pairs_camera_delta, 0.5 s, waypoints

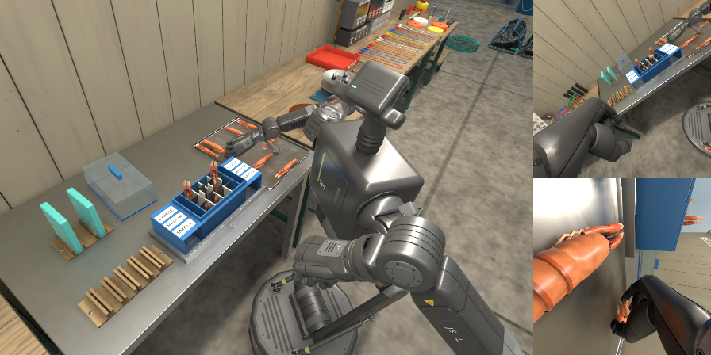R -164 -109 1398, -68 15 72, -55 54 -64, 19, tips 15 23 124, 15 70 126, 6 44 75, -10 40 66, -22 39 60. L 88 182 573, -7 73 68, 82 43 -37, 9, tips 15 -30 124, 16 -65 126, 6 -43 74, -10 -40 66, -21 -40 59. Base. Camera 1753, 7 -73 -68

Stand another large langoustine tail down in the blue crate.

R: position x=+0 y=+0 z=+0 rotation rx=+0.1 ry=-0.2 rz=-0.2 grip=-10 thumb thumb_x=+0 thumb_y=+7 thumb_z=+0 index index_x=+1 index_y=-9 index_z=-1 middle middle_x=+0 middle_y=+0 middle_z=+0 ring ring_x=+0 ring_y=+0 ring_z=+0 little little_x=+0 little_y=+0 little_z=-1 | L: position x=+0 y=+0 z=+0 rotation rx=-0.3 ry=+0.2 rz=+0.4 grip=+1 thumb thumb_x=+0 thumb_y=+0 thumb_z=+0 index index_x=+1 index_y=+0 index_z=+0 middle middle_x=+0 middle_y=+0 middle_z=+0 ring ring_x=+0 ring_y=-1 ring_z=+0 little little_x=+0 little_y=+0 little_z=-1 | base forward=+0 left=+0 turn_left=+0.0
